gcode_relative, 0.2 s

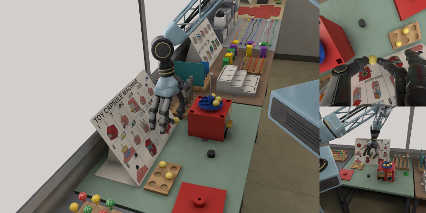R 557 347 150, -19 -7 -98, -40 92 1, 20, tips 0 -23 175, 30 96 176, 0 20 177, -30 95 176. Camera -342 672 785, 82 -24 -52, -32 -94 -7

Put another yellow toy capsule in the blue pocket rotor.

G91 G1 X25.8 Y-35.4 Z12.1 A-1.0 B1.8 C2.4 S4.9
